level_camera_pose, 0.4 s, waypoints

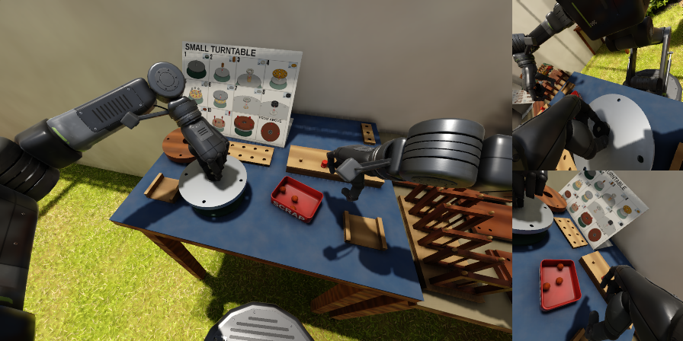R 187 362 268, 0 100 1, -20 -1 98, 29, tips 16 17 107, 16 77 107, 6 44 74, -10 40 66, -22 39 60. L -121 374 315, 0 100 0, -75 0 66, 14, tips 17 -28 124, 15 -68 126, 6 -45 63, -10 -43 56, -22 -42 51. Base. Head 6 40. Camera 465, -1 76 65, 100 2 0
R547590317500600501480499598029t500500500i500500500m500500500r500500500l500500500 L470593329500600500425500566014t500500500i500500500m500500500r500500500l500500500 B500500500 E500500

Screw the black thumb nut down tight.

R547591317500600501480499598029t500499500 L470593329500600500403500523018t500503500i500497500m500501500l501500500
